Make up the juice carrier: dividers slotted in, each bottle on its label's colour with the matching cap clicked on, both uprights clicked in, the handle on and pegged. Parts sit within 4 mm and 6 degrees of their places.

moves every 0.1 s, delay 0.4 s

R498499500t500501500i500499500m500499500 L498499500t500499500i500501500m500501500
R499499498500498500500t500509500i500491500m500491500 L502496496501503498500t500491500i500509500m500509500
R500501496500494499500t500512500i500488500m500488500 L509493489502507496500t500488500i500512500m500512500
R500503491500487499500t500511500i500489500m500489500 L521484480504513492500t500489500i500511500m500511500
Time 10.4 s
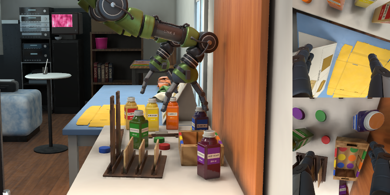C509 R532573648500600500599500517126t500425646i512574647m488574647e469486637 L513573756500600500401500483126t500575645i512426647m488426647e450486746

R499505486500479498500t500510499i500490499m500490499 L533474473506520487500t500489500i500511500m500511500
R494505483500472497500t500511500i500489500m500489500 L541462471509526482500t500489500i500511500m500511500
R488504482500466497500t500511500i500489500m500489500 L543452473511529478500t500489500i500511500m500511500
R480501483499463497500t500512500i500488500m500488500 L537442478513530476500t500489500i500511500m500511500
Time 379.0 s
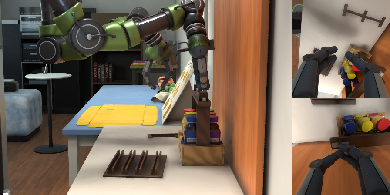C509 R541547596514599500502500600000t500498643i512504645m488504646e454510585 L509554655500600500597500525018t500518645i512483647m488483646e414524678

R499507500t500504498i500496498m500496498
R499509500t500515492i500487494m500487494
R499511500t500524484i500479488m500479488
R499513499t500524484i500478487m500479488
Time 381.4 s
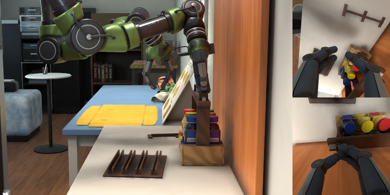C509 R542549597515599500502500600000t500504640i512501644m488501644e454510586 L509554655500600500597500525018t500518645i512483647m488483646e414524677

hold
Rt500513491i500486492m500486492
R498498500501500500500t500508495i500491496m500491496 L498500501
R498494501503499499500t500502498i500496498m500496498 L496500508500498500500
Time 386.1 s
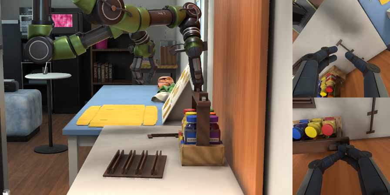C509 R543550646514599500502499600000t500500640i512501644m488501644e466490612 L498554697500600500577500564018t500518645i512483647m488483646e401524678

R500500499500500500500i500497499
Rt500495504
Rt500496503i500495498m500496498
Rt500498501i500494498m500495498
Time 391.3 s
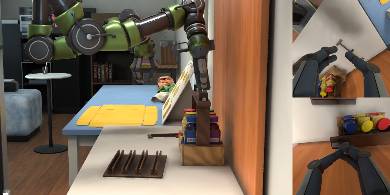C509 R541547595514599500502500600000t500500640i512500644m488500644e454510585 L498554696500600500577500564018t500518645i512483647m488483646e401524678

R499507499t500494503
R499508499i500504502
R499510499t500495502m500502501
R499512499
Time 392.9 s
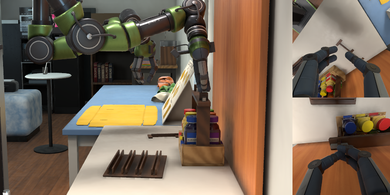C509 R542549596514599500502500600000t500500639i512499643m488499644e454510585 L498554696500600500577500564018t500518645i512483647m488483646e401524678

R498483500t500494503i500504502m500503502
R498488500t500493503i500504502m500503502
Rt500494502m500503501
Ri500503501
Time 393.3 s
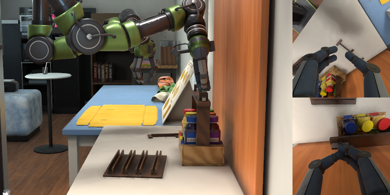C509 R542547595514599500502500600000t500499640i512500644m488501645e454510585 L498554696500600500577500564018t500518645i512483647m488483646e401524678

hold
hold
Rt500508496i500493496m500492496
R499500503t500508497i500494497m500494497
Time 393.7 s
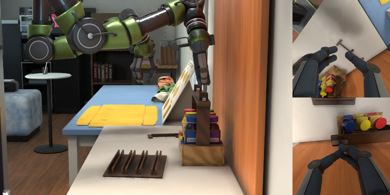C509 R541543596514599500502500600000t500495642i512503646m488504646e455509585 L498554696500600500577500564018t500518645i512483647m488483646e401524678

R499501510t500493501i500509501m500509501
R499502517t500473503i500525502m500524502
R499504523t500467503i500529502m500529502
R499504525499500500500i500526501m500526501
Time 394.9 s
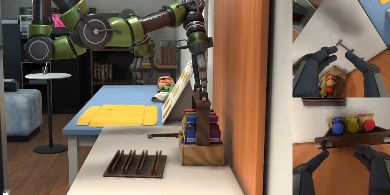C509 R542546610513599499502500600057t500462645i512537647m488536647e457506592 L498554696500600500577500564018t500518645i512483647m488483646e401524678

R500508521501500504500
R500509518501500504500
R499510512501500504500
R499510506501500503500
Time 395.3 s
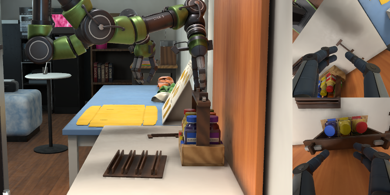C509 R542549617510600499502500600056t500463646i512536647m488536647e460503596 L498554696500600500577500564018t500518645i512483647m488483646e401524678

R499508502501500503500
R499506500
hold
hold
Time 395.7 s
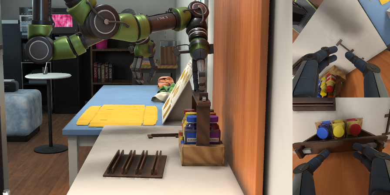C509 R542552622505600500502500600056t500463646i512536646m488536647e463499599 L498554696500600500577500564018t500518645i512483647m488483646e401524678

hold
hold
hold
hold
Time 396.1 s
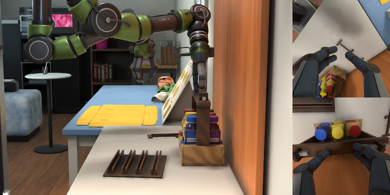C509 R542554622503600501502499600056t500463646i512536646m488536647e464498599 L498554696500600500577500564018t500518645i512483647m488483646e401524678

R499499498
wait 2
R498500499
R498501499500500501500
R498503499
R499503499
R499504499
R499504499
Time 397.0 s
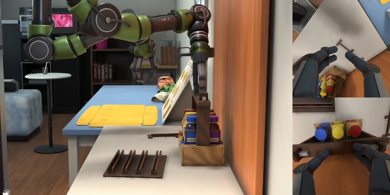C509 R542554622503600501502499600056t500463646i512536646m488536647e464499599 L498554696500600500577500564018t500518645i512483647m488483646e401524678

R499506499
R499507499
R499508499
R499510499501499500500
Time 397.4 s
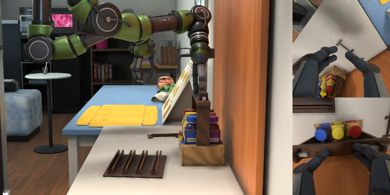C509 R542554622503600500503500600055t500463646i512536646m488536647e464498599 L498554696500600500577500564018t500518645i512483647m488483646e401524678

R499511499i500501501m500501500
R499513499
R499514499
R499516499
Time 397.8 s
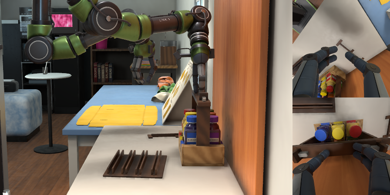C509 R542554622503600500503500600055t500463646i512535646m488536647e465497599 L497554696501600500577500564018t500518645i512483647m488483646e401524678

hold
R499513499
R499511498t500501500i500502502m500502500
R499508498i500503502
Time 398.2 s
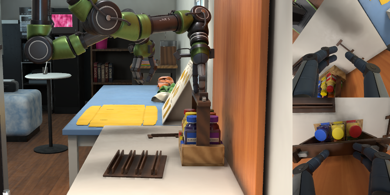C509 R542554622503600500502500600056t500462645i512535646m488535646e465497599 L497554696501600500577500564018t500518645i512483647m488483646e402524678

R499506498
R498503499
R498501499t500501501i500503502
R498498499m500499500
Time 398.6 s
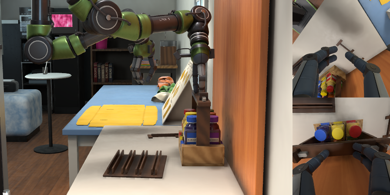C509 R542554622503600500502500600056t500462645i512535646m488535646e465497599 L497554696501600500577500564018t500518645i512483647m488483646e402524678

R498496499
R498494499i500503501
R498493499
R498493499i500499499
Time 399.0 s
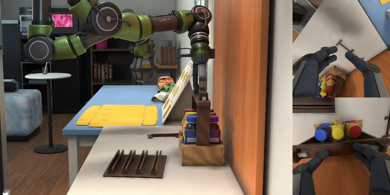C509 R542554622502600501502499600056t500463646i512536647m488537646e465498599 L498554696500600500577500564018t500518645i512483647m488483646e402524678

hold
Ri500498499
hold
hold
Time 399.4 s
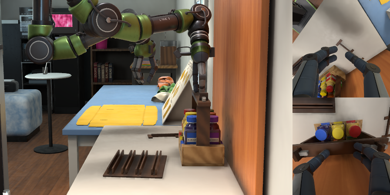C509 R542553622503600501502499600056t500463646i512538648m488536646e464499599 L498554696500600500577500564018t500518645i512483647m488483646e401524678

hold
R499495492500500497500t500499500
R498490485499501494500
R497486477499501492500
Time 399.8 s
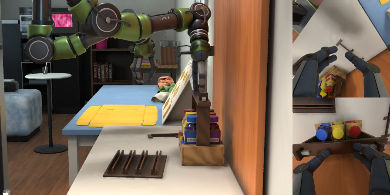C509 R542552622503600501502499600055t500463646i512536647m488536646e464498599 L498554696500600500577500564018t500518645i512483647m488483646e401524678

R497484474499501491500
R497487472499500493500
R498491471499500495500
R498495471500500497500
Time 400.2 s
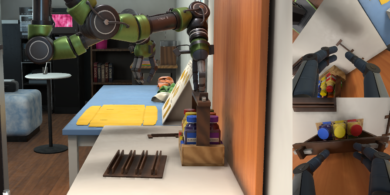C509 R542550619507600500502500600056t500463646i512536647m488536646e461501597 L498554696500600500577500564018t500518645i512483647m488483646e401524678

R499498473
R498502478
R498504485
R498504491
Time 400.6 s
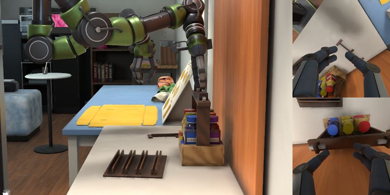C509 R542547610513599500502500600056t500463646i512536647m488536646e457506592 L498554696500600500577500564018t500518645i512483647m488483646e401524678

hold
hold
hold
hold
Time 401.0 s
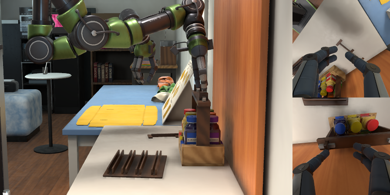C509 R542548605514599500502500600056t500463646i512536647m488536646e456508589 L498554696500600500577500564018t500518645i512483647m488483646e401524678

R499501500
R499502500
R499503500
R499504500
R499505500
R499507500
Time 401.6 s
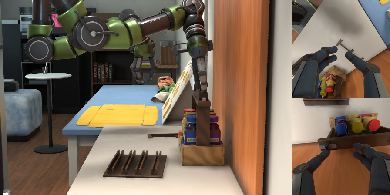C509 R542548604514599500502500600056t500463646i512536647m488536646e455508589 L498554696500600500577500564018t500518645i512483647m488483646e401524678

R499508500
R499509499
R499509499
hold
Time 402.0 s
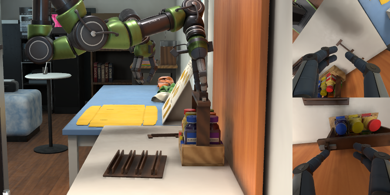C509 R542549604514599499503500600056t500463646i512536647m488536646e455508589 L497554696500600500577500564018t500518645i512483647m488483646e401524678

hold
R498506499
R498503499
R498499499
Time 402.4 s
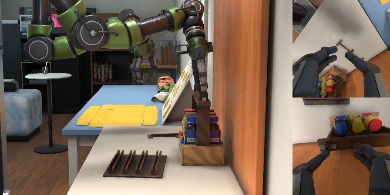C509 R542549604515599498503501600056t500463645i512536647m488536646e456508590 L497554696501600500577500564018t500518645i512483647m488483646e402524678

R498496500
R498492506
R499490515
R499490531
R500493545t500501500
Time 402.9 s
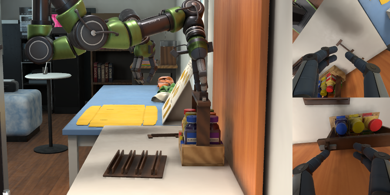C509 R542549604514599498503501600056t500463645i512536647m488536646e456508589 L498554696500600500577500564018t500518645i512483647m488483646e402524678

R500497555
R501499561
R501499562
R500499563
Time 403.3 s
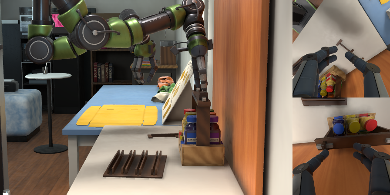C509 R542547610514599500502500600057t500462646i512536647m488536646e457506593 L498554696500600500577500564018t500518645i512483647m488483646e401524678

R500499563
R500499562
R500499556
R499500548
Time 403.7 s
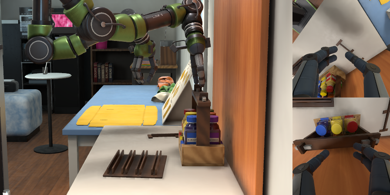C509 R542547628514599499503500600056t500462646i512536647m488536646e462498603 L498554696500600500577500564018t500518645i512483647m488483646e401524678

R499502532
R499504518
R499504507
hold
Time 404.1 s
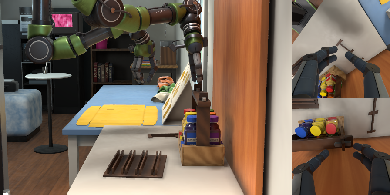C509 R543547647514599499502500600056t500462646i512536647m488536646e467487614 L498554696500600500577500564018t500518645i512483647m488483646e401524678

hold
hold
hold
R498500499
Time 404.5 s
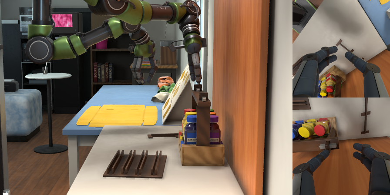C509 R543548654514599499502500600056t500462646i512536647m488536646e468482618 L498554696500600500577500564018t500518645i512483647m488483646e401524678

R498502498
R498503498
R499505498
R499505498
R498507499
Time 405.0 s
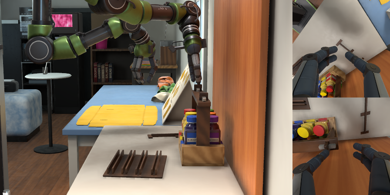C509 R543548654514599500502500600056t500462646i512536647m488536646e468482618 L498554696500600500577500564018t500518645i512483647m488483646e401524678

R498508499
R498510499
R498510498
Rt500501500
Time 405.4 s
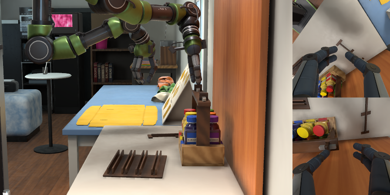C509 R543549654514599499503500600056t500463645i512536647m488536646e468481618 L497554696501600500577500564018t500518645i512483647m488483646e401524678

hold
hold
Rt500500501
hold
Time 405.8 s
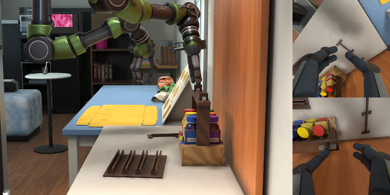C509 R543549654515599498503501600056t500463645i512536647m488536646e469480619 L497554696501600500577500564018t500518645i512483647m488483646e402524678

Rt500500502 Lt500505500i500496500m500496500
R498505499 Lt500513500i500487500m500487500
R498502499 Lt500520500i500480500m500480500
R498499499
R499496498 Lt500510500
R499492498t500501501
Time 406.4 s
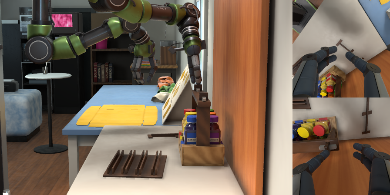C509 R543549654515599498503502600056t500463645i512536647m488536646e469479619 L497554696501600500577500564027t500523646i512479647m488479646e402524678

R498487498
R498481497500496502500
R497476493499492504500t500500499
R494475481499485508500
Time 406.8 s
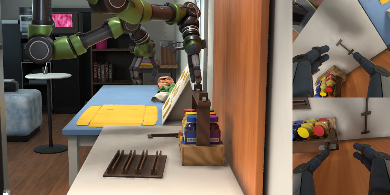C509 R543548654514599499502501600056t500463646i512536647m488536646e468481618 L498554696500600500577500564058t500539646i512463647m488463646e402524678

R490477467500479511500
R484482448502475511500
R477486433503474510500
R469488423503474507500
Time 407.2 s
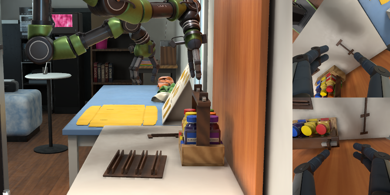C509 R542542652511599499496501600055t500463646i512536647m488536646e468484617 L498554696500600500577500564059t500539646i512463647m488463646e401524678

R462488420502474504500
R457486421501474501500
R453483423501474498500
R451479426501474496500
